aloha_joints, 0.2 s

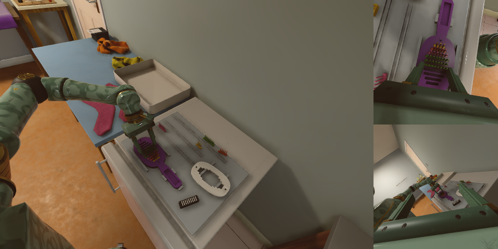R joints 21 56 20 128 -70 70 -29, 384 -196 335, 31 95 -5, 87 -30 -39, 110. L joints 74 78 -74 111 -99 79 -75, 426 342 33, 8 -46 -88, -99 -16 0, 57. Torso joints 277. Camera 300 -51 613, 42 53 -74, 84 -54 10
[1.300, 1.354, -1.291, 1.938, -1.736, 1.379, -1.316, 0.52, 0.369, 0.977, 0.347, 2.227, -1.229, 1.221, -0.512, 1.00, 0.277]

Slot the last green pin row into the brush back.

[1.311, 1.368, -1.280, 1.941, -1.731, 1.406, -1.331, 0.52, 0.372, 0.978, 0.344, 2.226, -1.228, 1.222, -0.512, 1.00, 0.277]
